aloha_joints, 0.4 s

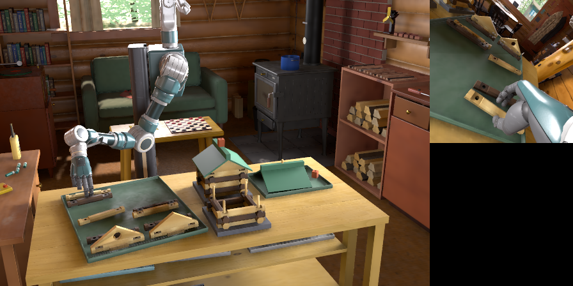R joints -26 -1 142 91 50 -90 -55, -305 -477 31, 1 0 -100, 22 -98 1, 27, tips 15 26 124, 24 68 126, 6 68 126, -10 40 66, -21 39 60. Torso joints 731. Base. Camera 9 -2161 810, 10 94 -34, 99 -11 -2
[-0.459, -0.017, 2.471, 1.589, 0.875, -1.574, -0.954, 0.28, 0.015, 0.026, 0.124, 0.024, 0.068, 0.126, 0.006, 0.068, 0.126, -0.010, 0.040, 0.066, -0.021, 0.039, 0.060, 0.731, 0.000, 0.000, 0.000]

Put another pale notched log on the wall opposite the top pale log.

[-0.456, -0.031, 2.472, 1.597, 0.872, -1.572, -0.950, 0.28, 0.015, 0.027, 0.124, 0.024, 0.068, 0.126, 0.006, 0.068, 0.125, -0.010, 0.040, 0.066, -0.021, 0.039, 0.060, 0.731, 0.000, 0.000, 0.000]
